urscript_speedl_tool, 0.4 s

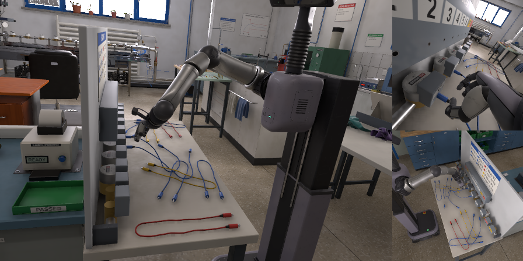R -197 401 993, -45 89 -9, -21 0 98, 13, tips 14 22 90, 14 57 91, 6 37 59, -8 33 53. Base. Camera 1352, 3 32 95, 99 -10 0

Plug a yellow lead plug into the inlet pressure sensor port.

speedl(in_tool([0.001, 0.001, -0.003, 0.00, 0.00, 0.00]), a=5)
rq_move(215)
set_thumb([0.000, 0.000, 0.000])
set_index([0.000, 0.000, 0.000])
set_middle([0.000, 0.000, 0.003])
set_ring([0.000, 0.000, 0.000])
set_base([0.000, 0.000, 0.000])
